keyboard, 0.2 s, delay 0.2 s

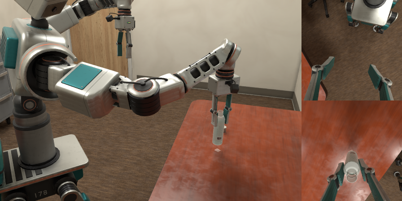R 261 560 1004, 1 100 0, -92 1 -39, 37. L -133 422 1418, -4 98 -19, -51 15 85, 90. Camera 700, 0 43 90, 100 1 0

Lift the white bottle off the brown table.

R> a1 w46 q5 x6 L> d3 f3 s1 k8 q2 j2
